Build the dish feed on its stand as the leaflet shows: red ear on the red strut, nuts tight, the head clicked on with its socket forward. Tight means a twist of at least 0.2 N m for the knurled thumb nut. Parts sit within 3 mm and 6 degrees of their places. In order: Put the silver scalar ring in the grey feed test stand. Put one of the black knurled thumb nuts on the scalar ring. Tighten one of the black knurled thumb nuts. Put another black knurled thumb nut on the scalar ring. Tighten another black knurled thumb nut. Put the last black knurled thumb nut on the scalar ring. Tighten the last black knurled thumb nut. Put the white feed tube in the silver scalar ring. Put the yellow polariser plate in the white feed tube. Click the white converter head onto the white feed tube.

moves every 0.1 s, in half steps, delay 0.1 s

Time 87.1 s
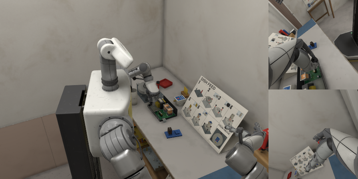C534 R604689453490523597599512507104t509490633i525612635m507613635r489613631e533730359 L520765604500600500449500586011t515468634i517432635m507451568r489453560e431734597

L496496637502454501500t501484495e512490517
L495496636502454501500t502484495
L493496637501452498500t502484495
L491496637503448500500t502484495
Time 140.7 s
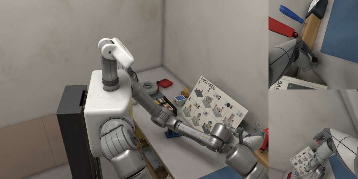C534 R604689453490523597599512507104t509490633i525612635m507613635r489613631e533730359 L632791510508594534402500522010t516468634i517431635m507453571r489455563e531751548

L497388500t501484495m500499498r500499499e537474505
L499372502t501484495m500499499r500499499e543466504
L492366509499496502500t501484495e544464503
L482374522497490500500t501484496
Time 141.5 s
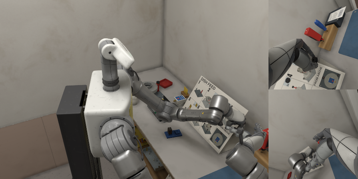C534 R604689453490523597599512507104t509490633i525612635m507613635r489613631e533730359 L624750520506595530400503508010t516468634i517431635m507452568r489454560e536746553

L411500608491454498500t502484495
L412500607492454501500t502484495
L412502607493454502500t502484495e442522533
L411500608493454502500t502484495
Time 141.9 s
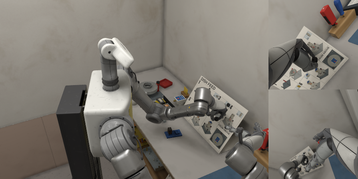C534 R604689453490523597599512507104t509490633i525612635m507613635r489613631e533730359 L606750541500597523403505477010t516468634i517431635m507452568r489454560e521754559

L411498608496454502500t502484495e444522511
L412498607496454502500t502484495e450534451
L411500605496454505500t502484496e460538410
L408502606496454505500t502484496e475528407
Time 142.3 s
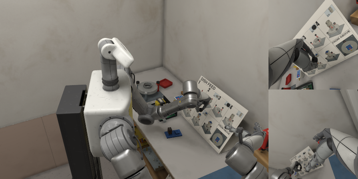C534 R604689453490523597599512507104t509490633i525612635m507613635r489613631e533730359 L590750560494598518413504452010t516468634i517431635m507452568r489454560e509760560

L411502605498454506500t502484495e489516431
L410502607499452507500t502484495e498506455
L411502608501452508500e506500474
L411500608502454507500e510498490
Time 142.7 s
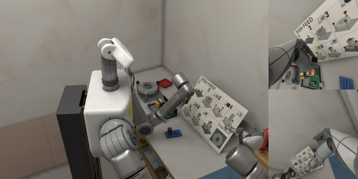C534 R604689453490523597599512507104t509490633i525612635m507613635r489613631e533730359 L570750584487599509435499424010t516468634i517431635m507452568r489454560e506764545

L411500608502454507500e515496507
L411500605501454508500e513494521
L411500605502454510500e509492536
L411500608504456511500e505490548
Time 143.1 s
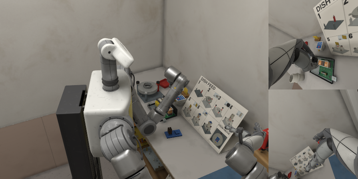C534 R604689453490523597599512507104t509490633i525612635m507613635r489613631e533730359 L551750605481598503463496407010t516468634i517431635m507452568r489454560e508763545

L411500608504456511500e500490560
L411498608504456511500e500488562
L410498607505454512500e520482548
L411500605505456512500e547472531
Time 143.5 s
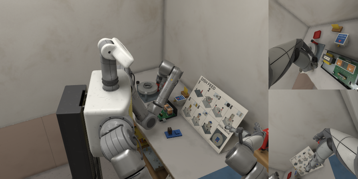C534 R604689453490523597599512507104t509490633i525612635m507613635r489613631e533730359 L533750627475597497494495400010t516468634i517431635m507452568r489454560e508761557

L415504601505458512500e563466521
L423512594507462514500e560464521
L446542562505474512500e527486502
L472570531505488507500
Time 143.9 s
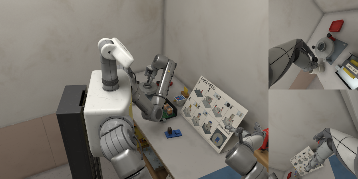C534 R604689453490524597599512507104t509490633i525612635m507613635r489613631e533730359 L516751647470595490524497403010t516468634i517431635m507452568r489454560e519754563

L488578508503496503500
L494568501
L498550499e477516481
L498534499e475514490
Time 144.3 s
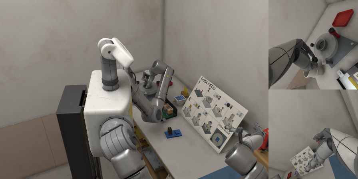C534 R604689453490524597599512507104t509490633i525612635m507613635r489613631e533730359 L513763651468594489530499405010t516468634i517431635m507452568r489454560e517757559

L497518500
L497508500
L498502499
hold
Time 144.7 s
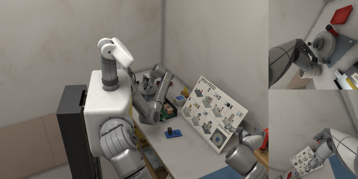C534 R604689453490524597599512507104t509490633i525612635m507613635r489613631e533730359 L512770651467594490530500405010t516468634i517431635m507452568r489454560e513759558

hold
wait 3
L500498497
hold
hold
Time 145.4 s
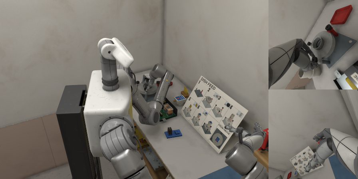C534 R604689453490523597599512507104t509490633i525612635m507613635r489613631e533730359 L512770651467594490530500404010t516468634i517431635m507452568r489454560e513759558

hold
L496500499
L497502497
L497504497
L497504497
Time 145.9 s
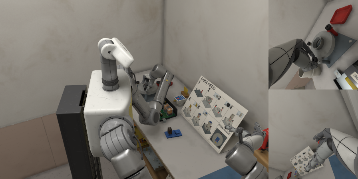C534 R604689453490524597599512507104t509490633i525612635m507613635r489613631e533730359 L512771651467594490530500404010t516468634i517431635m507452568r489454560e513759557

L498504499
L498506499
L498508499
L497508500
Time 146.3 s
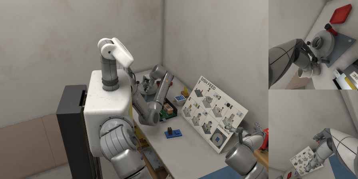C534 R604689453490523597599512507104t509490633i525612635m507613635r489613631e533730359 L512772650467594490530500404010t516468634i517431635m507452568r489454560e513759557

L497508500
L498508499
L498508499
L498506499
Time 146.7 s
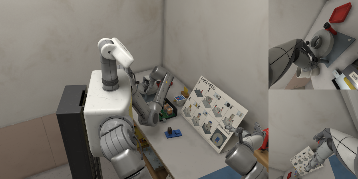C534 R604689453490524597599512507104t509490633i525612635m507613635r489613631e533730359 L512774651467594490530500405010t516468634i517431635m507452568r489454560e512759556

L498506499
hold
L498498499
hold
